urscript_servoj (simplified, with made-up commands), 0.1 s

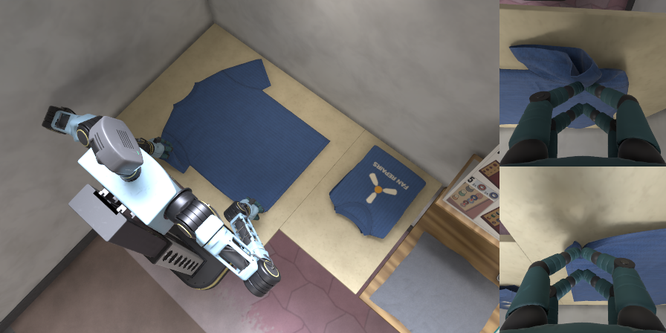R joints -11 74 -53 134 2 -58 -11, 272 -257 53, 39 0 -92, 0 100 0, 0, tips 18 -10 129, 19 5 128, -19 6 128, -19 -5 128. L joints -34 66 -41 140 -18 -63 -11, 233 224 72, 48 1 -88, 0 100 0, 0, tips 18 10 128, 19 -5 127, -19 -4 126, -19 5 127. Torso joints 801. Base. Camera 57 -611 1700, 20 28 -94, 64 -76 -9
right: servoj([-0.1855, 1.2871, -0.9276, 2.3416, 0.0373, -1.0091, -0.1868])
right: rq_move(255)
right: set_thumb([0.018, -0.010, 0.129])
right: set_index([0.019, 0.005, 0.128])
right: set_middle([-0.019, 0.006, 0.128])
right: set_ring([-0.019, -0.005, 0.128])
left: servoj([-0.5980, 1.1446, -0.7127, 2.4507, -0.3058, -1.1020, -0.1853])
left: rq_move(255)
left: set_thumb([0.018, 0.010, 0.128])
left: set_index([0.019, -0.005, 0.127])
left: set_middle([-0.019, -0.004, 0.126])
left: set_ring([-0.019, 0.005, 0.127])
set_torso([0.801])
set_base([0.000, 0.000, 0.0000])

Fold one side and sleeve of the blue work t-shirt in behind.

right: servoj([-0.1158, 1.2930, -0.9017, 2.3457, 0.2249, -1.0431, -0.2874])
right: set_thumb([0.018, 0.001, 0.124])
right: set_index([0.019, -0.010, 0.120])
right: set_middle([-0.019, -0.009, 0.120])
right: set_ring([-0.019, 0.010, 0.120])
left: servoj([-0.4443, 1.1473, -0.6607, 2.4740, 0.0676, -1.1926, -0.3599])
left: set_thumb([0.018, -0.014, 0.114])
left: set_index([0.019, 0.027, 0.101])
left: set_middle([-0.019, 0.027, 0.101])
left: set_ring([-0.019, -0.027, 0.101])
